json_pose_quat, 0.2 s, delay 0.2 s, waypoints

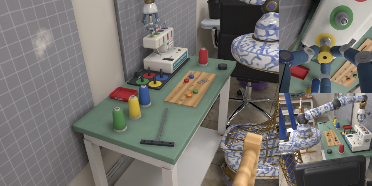R 697 105 1015, 1 1 -100, -100 -3 -1, 20, tips 0 -19 146, 15 9 146, -15 9 146. Base. Camera -97 1457 1470, 49 -71 -50, -85 -52 -10
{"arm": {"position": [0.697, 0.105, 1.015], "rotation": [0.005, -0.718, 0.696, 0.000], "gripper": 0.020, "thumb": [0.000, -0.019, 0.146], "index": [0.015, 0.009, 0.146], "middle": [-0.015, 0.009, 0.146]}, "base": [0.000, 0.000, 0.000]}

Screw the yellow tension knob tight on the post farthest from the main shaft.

{"arm": {"position": [0.698, 0.105, 1.011], "gripper": 0.005, "thumb": [0.000, 0.002, 0.135], "index": [-0.011, -0.006, 0.127], "middle": [0.010, -0.009, 0.127]}}
